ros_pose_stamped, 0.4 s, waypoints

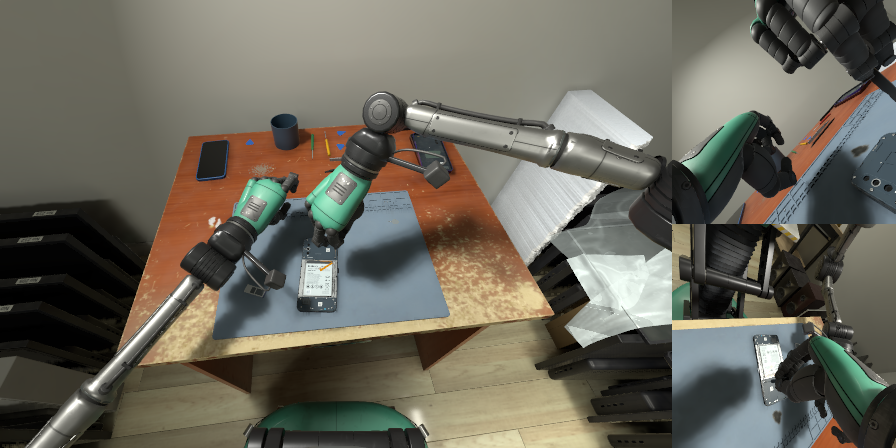R 428 -4 846, 11 2 -99, -73 68 -6, 0, tips 13 38 124, 21 48 122, 4 54 123, -9 33 67, -19 34 62. L 549 95 824, 73 -26 -63, -52 38 -76, 10, tips 17 -29 107, 18 -65 108, 6 -43 74, -10 -40 66, -21 -40 60. Base. Head 0 44. Camera 148 0 1259, 60 0 -80, 0 -100 0
right_pose: {position: {x: 0.4278, y: -0.0035, z: 0.8463}, orientation: {x: -0.398, y: 0.916, z: -0.011, w: 0.054}}
right_gripper: {position: 0.0000}
right_thumb: {thumb_x: 0.0127, thumb_y: 0.0382, thumb_z: 0.1245}
right_index: {index_x: 0.0206, index_y: 0.0481, index_z: 0.1225}
right_middle: {middle_x: 0.0041, middle_y: 0.0541, middle_z: 0.1228}
right_ring: {ring_x: -0.0088, ring_y: 0.0326, ring_z: 0.0672}
right_little: {little_x: -0.0193, little_y: 0.0341, little_z: 0.0624}
left_pose: {position: {x: 0.5485, y: 0.0954, z: 0.8243}, orientation: {x: -0.450, y: 0.783, z: -0.326, w: 0.279}}
left_gripper: {position: 0.0104}
left_thumb: {thumb_x: 0.0173, thumb_y: -0.0289, thumb_z: 0.1066}
left_index: {index_x: 0.0178, index_y: -0.0654, index_z: 0.1081}
left_middle: {middle_x: 0.0059, middle_y: -0.0432, middle_z: 0.0739}
left_ring: {ring_x: -0.0097, ring_y: -0.0399, ring_z: 0.0658}
left_little: {little_x: -0.0209, little_y: -0.0395, little_z: 0.0595}
base: {forward: 0.0000, left: 0.0000, turn_left: 0.000}
head: {pan: 0.003, tilt: 0.766}

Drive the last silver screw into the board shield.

right_pose: {position: {x: 0.4260, y: -0.0015, z: 0.8470}, orientation: {x: -0.382, y: 0.923, z: -0.012, w: 0.054}}
right_gripper: {position: 0.0004}
right_thumb: {thumb_x: 0.0110, thumb_y: 0.0461, thumb_z: 0.1217}
right_index: {index_x: 0.0203, index_y: 0.0466, index_z: 0.1220}
right_middle: {middle_x: 0.0047, middle_y: 0.0490, middle_z: 0.1203}
right_ring: {ring_x: -0.0090, ring_y: 0.0326, ring_z: 0.0668}
right_little: {little_x: -0.0183, little_y: 0.0342, little_z: 0.0626}
left_pose: {position: {x: 0.5485, y: 0.0954, z: 0.8243}, orientation: {x: -0.450, y: 0.784, z: -0.326, w: 0.279}}
left_gripper: {position: 0.0103}
left_thumb: {thumb_x: 0.0173, thumb_y: -0.0284, thumb_z: 0.1068}
left_index: {index_x: 0.0178, index_y: -0.0647, index_z: 0.1080}
left_middle: {middle_x: 0.0058, middle_y: -0.0433, middle_z: 0.0741}
left_ring: {ring_x: -0.0097, ring_y: -0.0403, ring_z: 0.0651}
left_little: {little_x: -0.0207, little_y: -0.0395, little_z: 0.0597}
base: {forward: 0.0000, left: 0.0001, turn_left: 0.000}
head: {pan: 0.004, tilt: 0.766}
